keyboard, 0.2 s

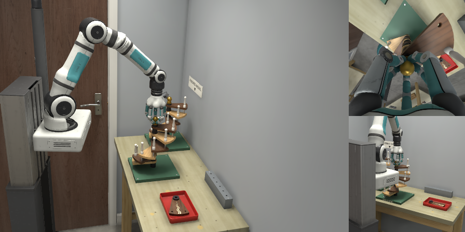R -52 736 1702, 0 100 0, 7 0 -100, 16, tips 0 -15 144, 16 -5 144, 10 13 144, -10 13 144, -15 -5 144. Base. Camera 1017, 3 38 92, 100 -7 0

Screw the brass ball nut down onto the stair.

> e22 x15
